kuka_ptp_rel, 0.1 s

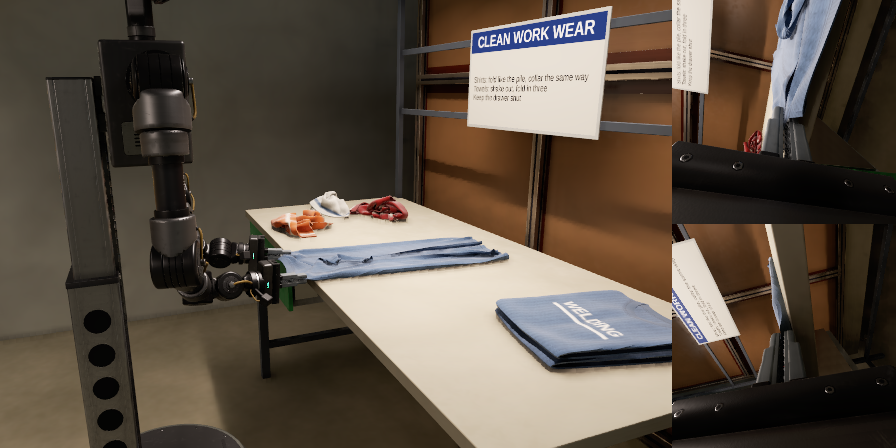R joints -1 13 -75 77 69 4 -66, 405 -95 833, 99 11 -7, -6 -1 -100, 4. L joints 6 22 -84 80 68 -1 -58, 427 139 832, 98 -21 -8, -8 2 -100, 4. Torso joints 875. Base. Camera 14 -1445 1340, 33 91 -24, 94 -35 -1

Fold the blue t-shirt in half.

R: PTP_REL {A1 0.75, A2 0.79, A3 0.25, A4 2.82, A5 -0.80, A6 -2.57, A7 -1.81}
R: GRIP(0.0)
L: PTP_REL {A1 1.00, A2 0.64, A3 0.19, A4 2.25, A5 -0.82, A6 -2.12, A7 -1.58}
L: GRIP(3.5)
